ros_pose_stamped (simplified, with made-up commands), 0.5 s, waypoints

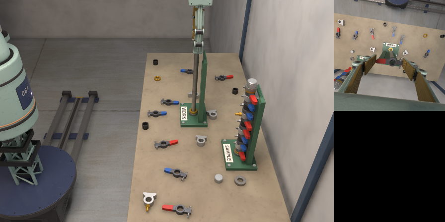R 878 -13 387, 0 0 -100, 0 100 0, 100. Base. Camera 777 -1170 977, -1 78 -63, 100 1 -1
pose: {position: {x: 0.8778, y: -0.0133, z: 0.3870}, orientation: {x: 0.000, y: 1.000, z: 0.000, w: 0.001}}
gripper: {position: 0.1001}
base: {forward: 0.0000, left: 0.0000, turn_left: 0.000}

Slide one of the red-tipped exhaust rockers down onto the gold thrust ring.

pose: {position: {x: 0.8733, y: -0.0131, z: 0.1925}, orientation: {x: 0.001, y: 0.981, z: -0.004, w: 0.194}}
gripper: {position: 0.0945}
base: {forward: 0.0000, left: -0.0001, turn_left: 0.000}
